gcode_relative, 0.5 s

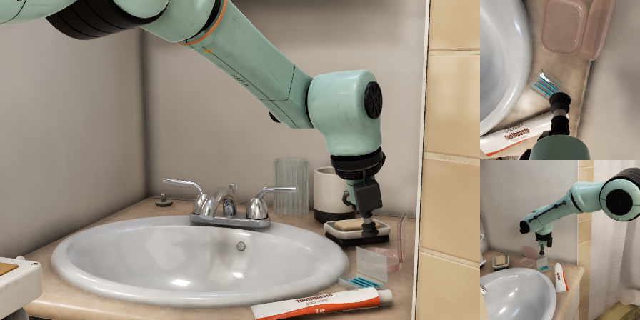R 564 692 79, 16 23 -96, 91 34 23, 40. Camera 654 -124 324, -33 93 -17, 94 33 -1

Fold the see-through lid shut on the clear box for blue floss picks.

G91 G1 X2.2 Y2.0 Z-12.2
